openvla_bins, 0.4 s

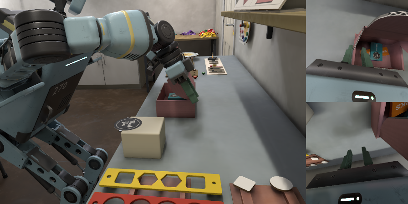R 125 -16 706, 52 82 22, 19 -37 91, 30. L 87 -137 966, 72 68 11, -24 40 -88, 26. Base. Camera 349, -7 -93 -36

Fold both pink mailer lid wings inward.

171 125 176 135 116 156 139 89 131 131 125 127 122 60 128 128 128
